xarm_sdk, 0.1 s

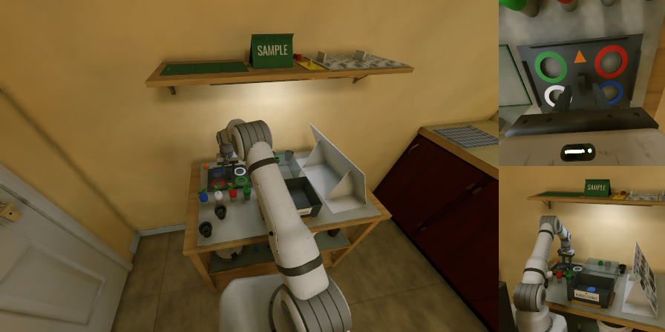R 704 188 77, 1 0 -100, -5 100 0, 40. Base. Camera 7 142 750, 73 -7 -68, -10 -100 0
arm.set_servo_cartesian([703.5, 187.9, 77.4, 179.9, 0.5, -177.0])
arm.set_gripper_position(309)
base.move(0.0, 0.0, 0.0)

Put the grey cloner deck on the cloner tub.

arm.set_servo_cartesian([704.7, 187.9, 69.1, 180.0, 0.4, -176.9])
arm.set_gripper_position(247)
base.move(0.1, 0.0, 0.0)
